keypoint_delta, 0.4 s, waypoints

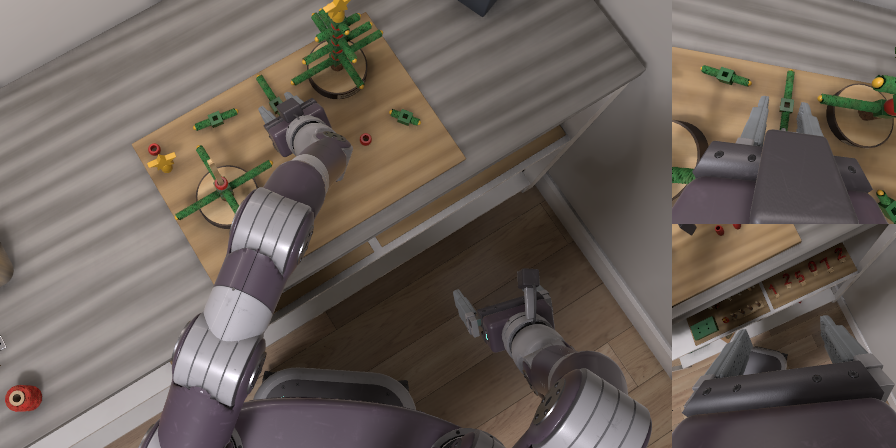R 248 1193 168, -17 80 57, 96 0 29, 94. L -94 1283 503, -39 68 62, 85 2 52, 41. Base. Camera 2163, 1 97 22, 100 -1 0

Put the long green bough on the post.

R500500500 L500507513502499502501500503 B500500500
